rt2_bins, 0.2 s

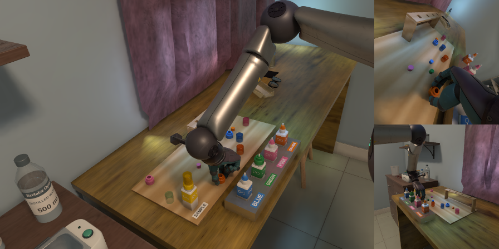R 500 96 24, 1 0 -100, 4 -100 0, 23, tips 15 24 124, 23 63 126, 6 62 126, -10 40 66, -22 39 59. Base. Camera 157 647 635, 54 -65 -54, -81 -59 -9

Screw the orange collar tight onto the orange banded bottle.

0 128 128 128 128 128 128 238 129 134 127 128 126 128 128 128 128 128 128 127 129 128 126 128 128 128
